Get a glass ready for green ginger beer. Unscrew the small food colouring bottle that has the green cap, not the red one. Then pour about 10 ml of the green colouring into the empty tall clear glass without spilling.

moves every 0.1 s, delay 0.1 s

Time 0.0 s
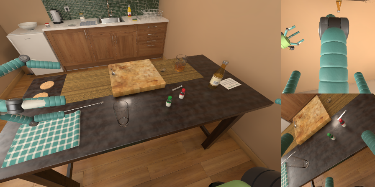C544 R589543309479548585598509519102e614575225 L460536290581534547442543569102e370563234

hold
R500501501 L501501501501500501500
R499502502499500501500 L501502502502501502500
R498504505499500502500 L503504504504502505500
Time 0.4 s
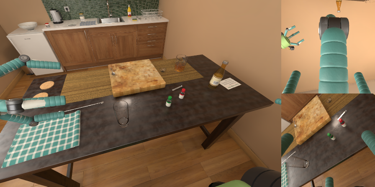C544 R589543309479548585598509519102e614575225 L460537290581534548441543569102e370563234

R496507507498500504495 L504506507507503508495
R494510511498501505500 L506508510510504512500
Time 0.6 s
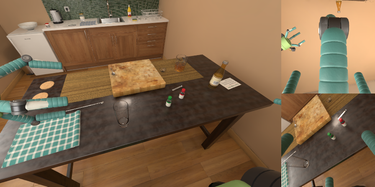C544 R588544310479549585598510519102e614575225 L461537291581535547441540571102e370563235

R493512514497501507497 L507510512512505514493
R491515517496501508500 L508511512512506515500
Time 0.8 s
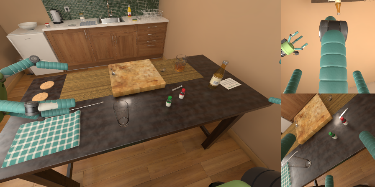C544 R587546312477549584597513518097e614575225 L462539292579538548441531574097e371563239

R490518519495501509497 L508512512512507515500
R489520521494501510500 L508511512513507516497
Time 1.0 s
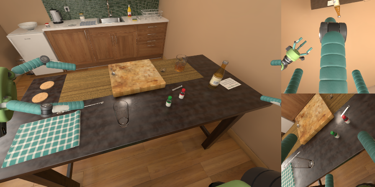C544 R586548315475550583597519517094e615574226 L463541295577542548441519579094e372563243

R488520523494501510496 L508512512513507516495
R488520523494501510500e505496511 L508511513512508516500
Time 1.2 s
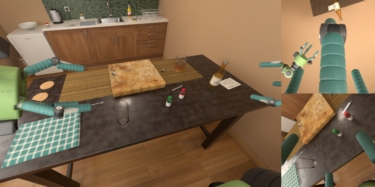C544 R584552319473551581595526516090e615573227 L465543297575546548444506582091e374562248

R488521523494501510497e505497512 L508512513511508516497
R488521523494501511500e504496514 L508511513511509515500
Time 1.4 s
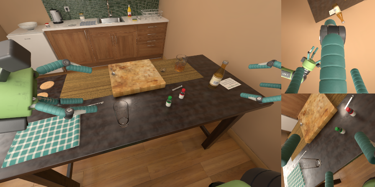C544 R581556323470553579593533514086e616572229 L466545299572550548448493585089e376562252

R488521523493502511496 L508511512511509515500
R488520523493502510500 L508511512511509516497
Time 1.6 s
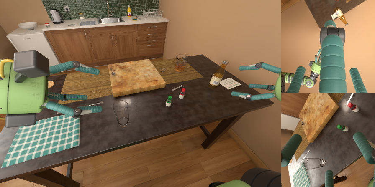C544 R579560328466554577591540512083e617571231 L468547302570554547454482587086e378561256

R488520522493502510497 L508512512511509516495
R488520522493501510500 L508512512511510516500
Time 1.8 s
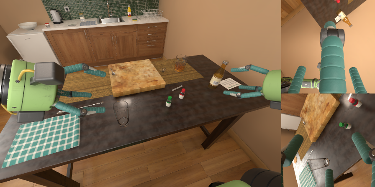C544 R577564332464555575588546509079e618570234 L469550304567558547462472588083e380560260

R489521523493502510496 L508511512510511515497
R488521523493502509500 L508511512509511515500
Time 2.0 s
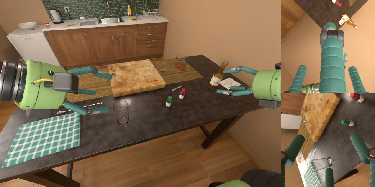C544 R574568336460556573585553506075e619568237 L471552306563561547471462588081e382560263

R488521523493502509497e504494522 L508511512509511515500
R488521522492502509500e503496524 L507511512509511515500
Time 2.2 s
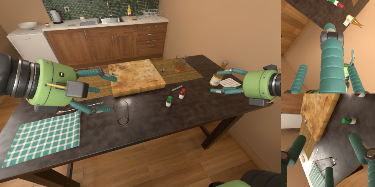C544 R572572341458557570581558502071e620566241 L473554309561564546482454587078e384559266

R488520523492502509496e503494524 L507511512509512515495
R488520523492502509500 L508511512509512515500
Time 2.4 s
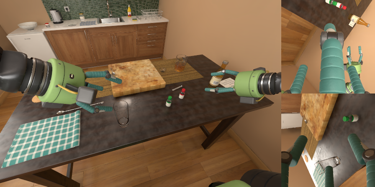C544 R570576345455558568578563498068e621565245 L474556311558568546494448585078e386558269

R488521523492502509497 L508512512508512516497
R488521522492502509500 L508512513508512515500
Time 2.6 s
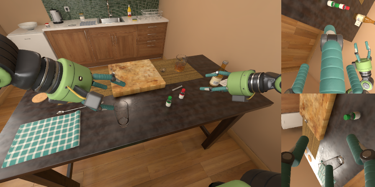C544 R567580350452559565574567493064e621563250 L475558313554571545506443582073e389557272

R488520522492502509497 L508512513507513515500
R489520522492502508500 L509512513507513515497
